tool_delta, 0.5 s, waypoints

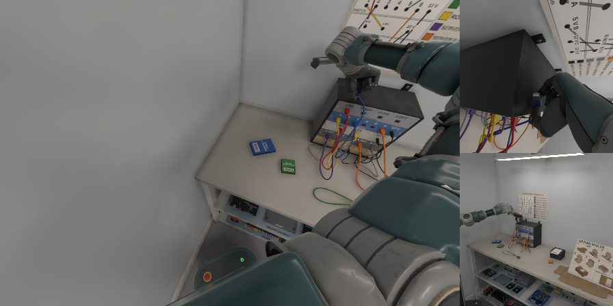R 464 374 500, 34 83 -44, 79 0 61, 0, tips 18 36 106, 19 55 108, 6 45 63, -10 43 56, -22 42 51. Base. Camera 631, 0 82 57, 100 0 0

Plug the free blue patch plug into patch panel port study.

R505500500500537500500t501506497i501494496m500500500r500500500l501499501 B500500500
